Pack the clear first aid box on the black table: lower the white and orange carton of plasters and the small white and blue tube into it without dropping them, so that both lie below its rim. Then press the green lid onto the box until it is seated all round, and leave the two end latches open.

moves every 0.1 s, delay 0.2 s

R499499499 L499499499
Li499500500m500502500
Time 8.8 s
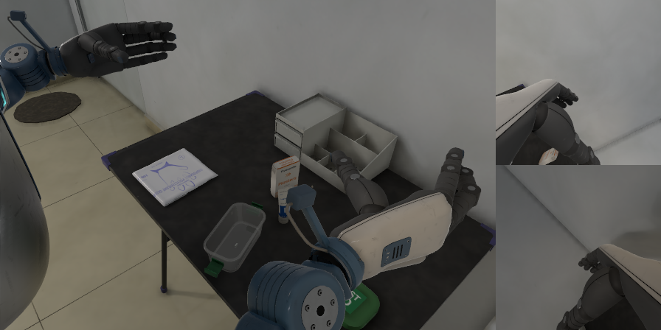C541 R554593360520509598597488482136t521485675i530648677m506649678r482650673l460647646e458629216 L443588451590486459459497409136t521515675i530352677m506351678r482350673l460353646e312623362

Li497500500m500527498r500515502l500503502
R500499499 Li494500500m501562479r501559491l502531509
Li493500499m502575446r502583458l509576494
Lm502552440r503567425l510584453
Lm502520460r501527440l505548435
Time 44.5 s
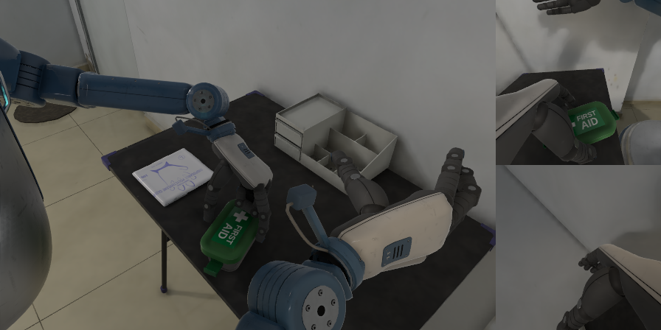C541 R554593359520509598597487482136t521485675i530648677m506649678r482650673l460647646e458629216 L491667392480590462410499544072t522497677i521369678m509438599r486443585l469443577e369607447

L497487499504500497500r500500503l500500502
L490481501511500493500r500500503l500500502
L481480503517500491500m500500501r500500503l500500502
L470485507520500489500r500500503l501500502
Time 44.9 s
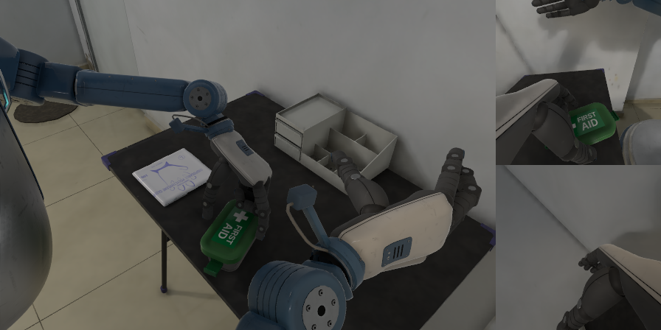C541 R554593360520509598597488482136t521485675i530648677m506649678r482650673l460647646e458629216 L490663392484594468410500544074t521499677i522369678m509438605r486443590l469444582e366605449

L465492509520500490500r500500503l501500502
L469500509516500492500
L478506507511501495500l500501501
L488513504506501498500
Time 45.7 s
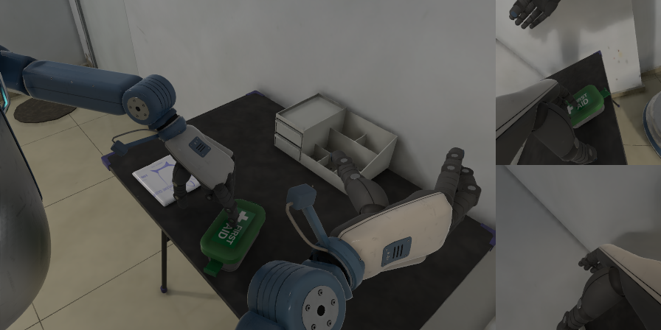C541 R554593360520509598597487482136t521485675i530648677m506649678r482650673l460647646e458629216 L476664398500600500410500544074t522499677i522369678m509438605r486443594l469445585e346600450

L498520500i500497500
L498524500
L498526500503499505500i500495501
Li500494501
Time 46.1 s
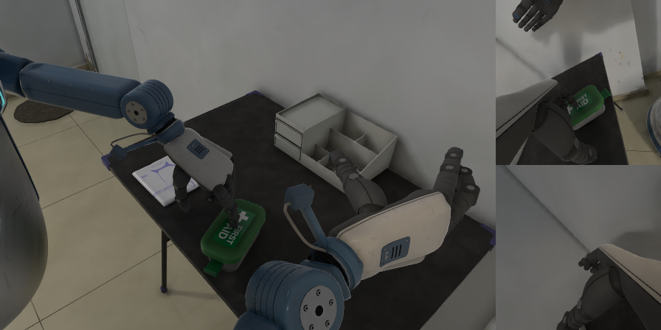C541 R554593359520509598597487482136t521485675i530648677m506649678r482650673l460647646e458629216 L476666398506600497411507544073t522499677i521372678m509438605r486443594l469445585e344599449

R501500500 L497522501i500492500
L498515500i500491499
L499506500i500491499
L500497499
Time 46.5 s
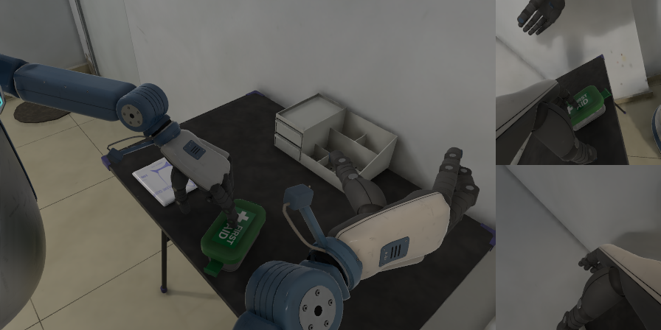C541 R554593360520509598597487482136t521485675i530648677m506649678r482650673l460647646e458629217 L476666398509600496411510544074t522499677i521370678m509438605r486443594l469445585e342599449

L501486498503500508500
R499498498 L506480496500500507500i500501500
L513479493496500506500i500504500
L524487490490500508500i500504500
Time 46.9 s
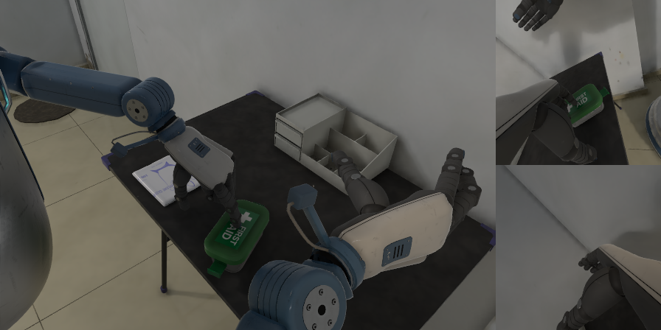C541 R555593360520509598597488482136t521485675i530648677m506649678r482650673l460647646e458629216 L477662398501600498410502544077t521499677i521363678m509438605r486443594l469445585e347600450

L532496488485500509500i500503500
L532505490482500510500
L525511493481500510500
L514516498483500508500
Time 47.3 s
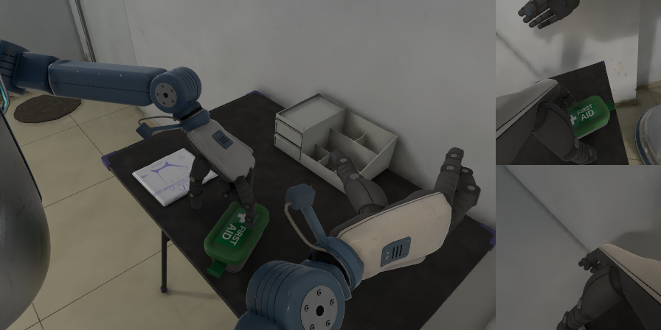C541 R554593360520509598597488482136t521485675i530648677m506649678r482650673l460647646e458629216 L487660393489597479410500544075t522499677i521368678m509438605r486443594l469445585e363603450

L505518501487499505500t500499500i500503500
L499516502493499503500t500495500i500507500
L498512501t500492500i500502500
R499499500 Lt500490500
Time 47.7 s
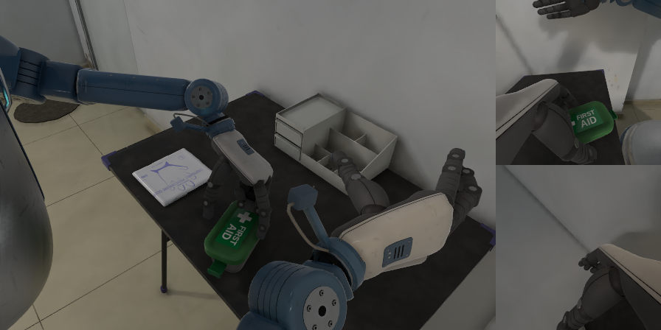C541 R554593359520509598597488482136t521485675i530648677m506649678r482650673l460647646e458629216 L491666392481590461410500544072t522497677i521370677m509438605r486443594l469445585e369606448

Lt499500500i500504501
L500499499t500496500i500512500m500500497r500500498l501499498
Lt500491500i500517500m500501495r500500496l501499496
Lt501486500i501516500r500500496
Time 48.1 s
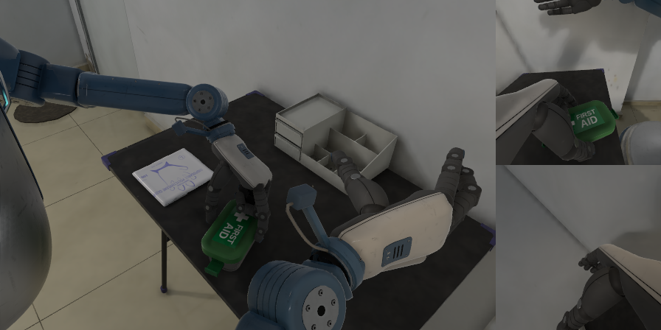C541 R554593359520509598597488482136t521485675i530648677m506649678r482650673l460647646e458629216 L491668392481590461410500544064t521492677i521376678m509438604r486443593l470445584e369607447

L499499500m500500495r500500496l501499496
L499498500t500483500i501516500m500500495r500500496l501499497
L499496500m500500496r500500496l501499497
L499494500m500500496r500499496l500499497
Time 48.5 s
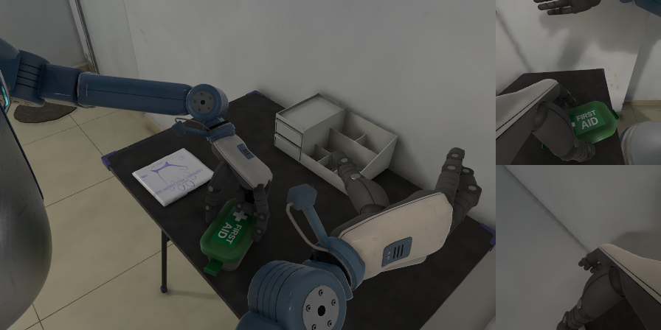C541 R554593359520509598597487482136t521485675i530648677m506649678r482650673l460647646e458629216 L491668392481590461410500544062t521491677i521378678m509439597r486443587l470443579e369607447

L500492499t501484500m500500496r499499496l500500497
L500492499m500500496r499499496l500499497
L500494499m500499497l500499497
L499496500m500498498r500498498
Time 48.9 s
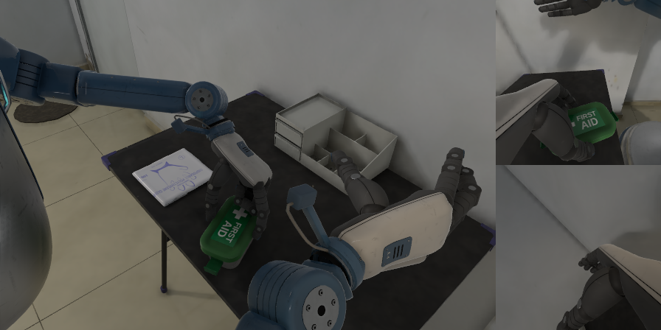C541 R554593360520509598597487482136t521485675i530648677m506649678r482650673l460647646e458629216 L491665392481590461410500544062t520491677i521378678m509439592r486442583l470442575e369606448

hold
Lm500498498r500498498l500499499
hold
hold
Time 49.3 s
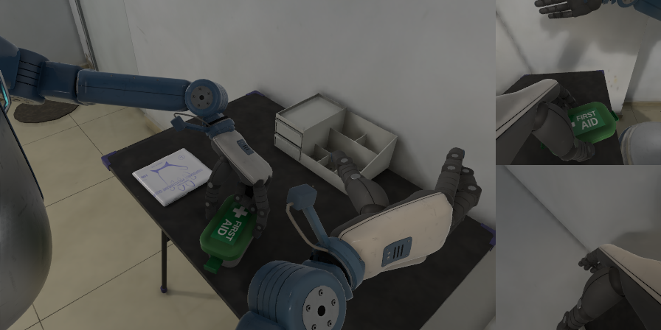C541 R554593359520509598597487482136t521485675i530648677m506649678r482650673l460647646e458629216 L491665392481590461410500544063t520491677i521378678m509436590r486440580l469441573e369606448

hold
L500500500
L500502500
L499504500
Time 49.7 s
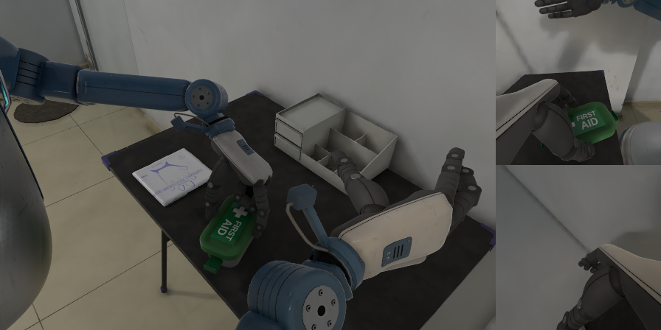C541 R554593359520509598597487482136t521485675i530648677m506649678r482650673l460647646e458629216 L491665392481590461410500544063t520491677i521378678m509436589r486440579l469440572e369606448

L499505499t501488500i501512500
L499505499t500496500i500504500
L499503499t500501500i500499500
hold
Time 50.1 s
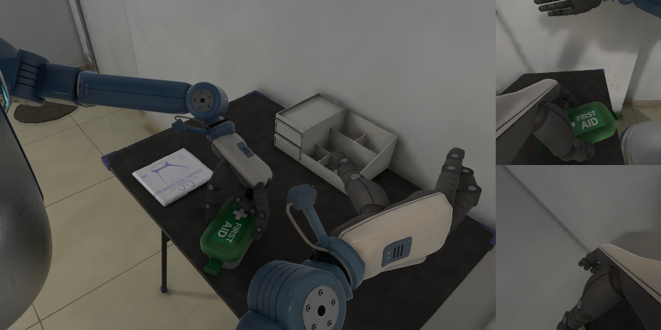C541 R554593360520509598597488482136t521485675i530648677m506649678r482650673l460647646e458629216 L491667392481590461410500544064t520492677i521377678m509436589r486440579l469440572e369607447

Lt500501500
L499498500t500501500i500499500
L499495500t500503500i500497500
L499489500t500506500i500492500m500501505r500501502l501502503
L498482499t501509500i501490500m500503510r500501505l500502504
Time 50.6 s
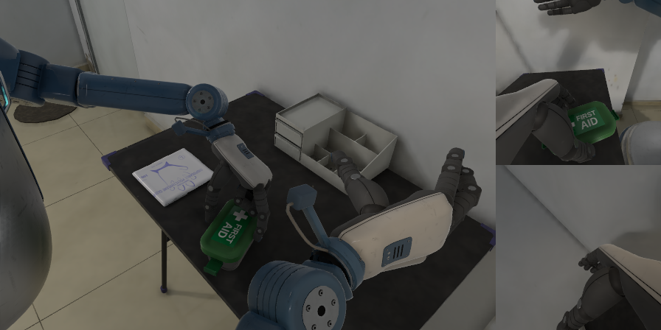C541 R554593359520509598597487482136t521485675i530648677m506649678r482650673l460647646e458629216 L490667392481590461410500544068t520494677i521374678m509436589r486440579l469440572e369607447

L496469500t501511500i501489500m500503511r500504507l501503508
L493458501i500493500m500500509r500502509l500501505
L489446503t500503500m500499506l500500504
L484442502r500499505l500500502
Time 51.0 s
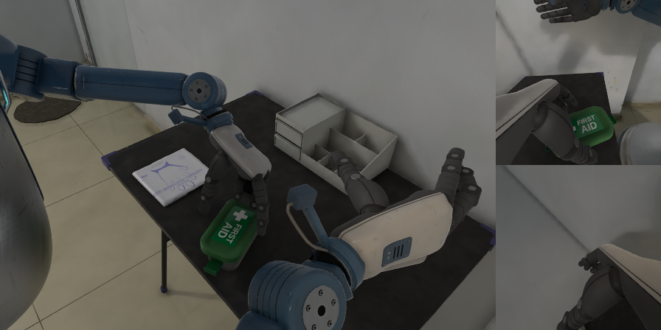C541 R554593360520509598597487482136t521485675i530648677m506649678r482650673l460647646e458629216 L489656392482590462410500543085t521506677i521361678m509439601r486443588l469444580e367603451

L483444503m500500502r500500503l501500502
L483451502l501500502
R499499499 L487464502r500500501l501500502
L490476502m500500501l500501502
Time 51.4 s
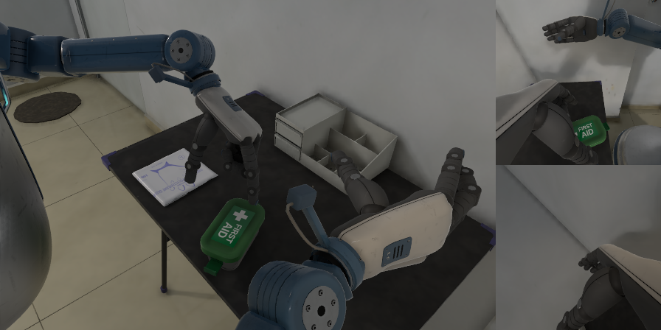C541 R554593359520509598597487482136t521485675i530648677m506649678r482650673l460647646e458629216 L483634393482591462410500543086t521507677i521360678m509438605r486443593l469443582e363595457

L495489500499501501500l500501501
L498495500l500501501
hold
hold
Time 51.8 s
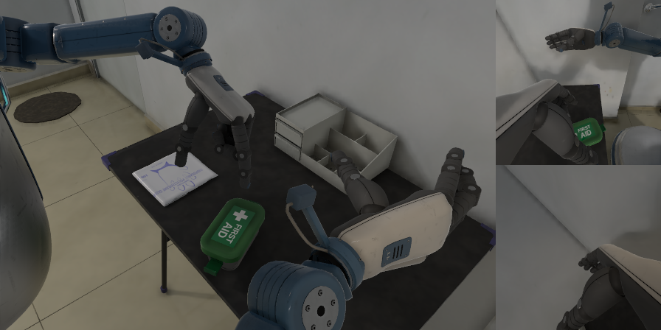C541 R554593359520509598597487482136t521485675i530648677m506649678r482650673l460647646e458629216 L481628394481590461410500544086t521507677i521360678m509438606r486443593l469444584e362593459

hold
hold
hold
hold
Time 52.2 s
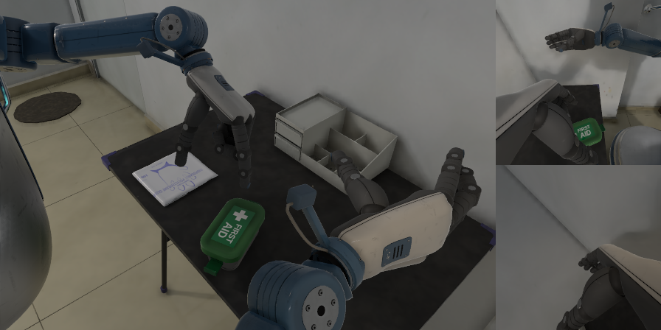C541 R554593359520509598597487482136t521485675i530648677m506649678r482650673l460647646e458629216 L481628394481590461410500544086t521507677i521360678m509438606r486443593l469445585e362593459

hold
hold
hold
hold
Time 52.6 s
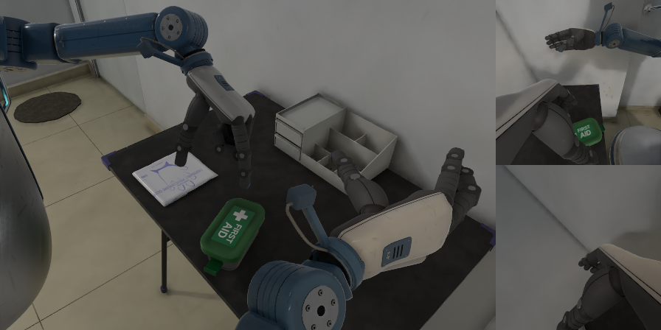C541 R554593359520509598597487482136t521485675i530648677m506649678r482650673l460647646e458629216 L481628394481590461410500544086t521507677i521360678m509438606r486443593l469445585e362593459

hold
hold
hold
hold
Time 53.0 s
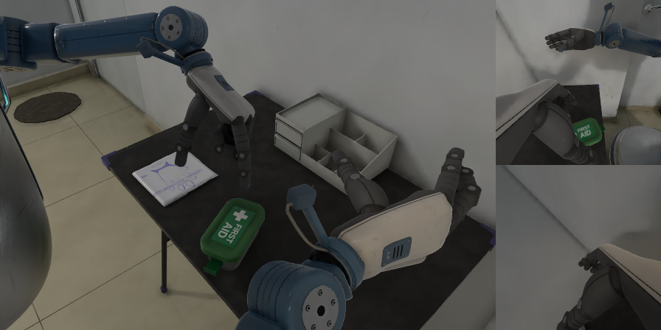C541 R554593359520509598597487482136t521485675i530648677m506649678r482650673l460647646e458629216 L481628394481590461410500544086t521507677i521360678m509438606r486443593l469445585e362593459

done
